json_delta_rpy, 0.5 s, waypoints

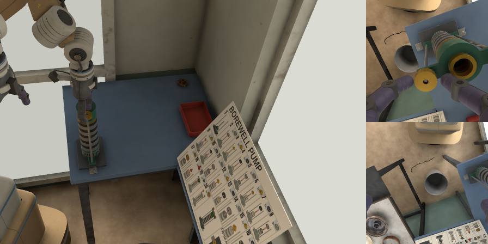R 339 -67 442, 0 0 -100, 0 100 0, 126, tips 0 -74 146, 0 74 147. L 409 163 257, 0 0 -100, -15 99 0, 32, tips 0 25 146, 0 -24 147. Base. Camera 717 -531 1080, -3 67 -75, 98 18 11

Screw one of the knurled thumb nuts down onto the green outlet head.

{"right": {"position": {"x": 0.0, "y": 0.0, "z": 0.4}, "rotation": {"roll": 0.0, "pitch": -0.1, "yaw": 0.0}}, "left": {"position": {"x": -0.1, "y": -0.3, "z": -0.7}, "rotation": {"roll": 0.1, "pitch": 0.1, "yaw": 54.8}, "grip": 0.18, "thumb": {"thumb_x": 0.0, "thumb_y": -4.0, "thumb_z": 1.0}, "index": {"index_x": 0.0, "index_y": 6.0, "index_z": 0.0}}}
